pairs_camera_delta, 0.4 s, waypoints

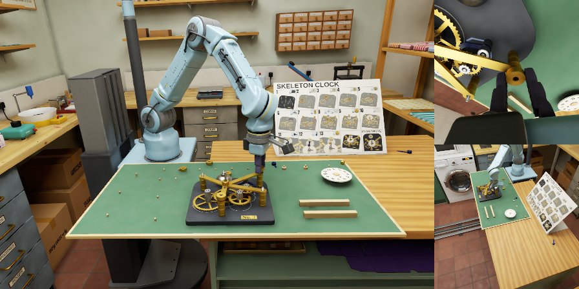R 123 70 842, 5 92 38, 46 -36 81, 24. Base. Camera 482, -5 -92 -38

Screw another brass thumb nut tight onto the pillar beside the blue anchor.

position x=-7 y=+0 z=+6 rotation rx=+1.5 ry=+37.1 rz=+15.9 grip=-24 | base forward=+0 left=+0 turn_left=+0.0
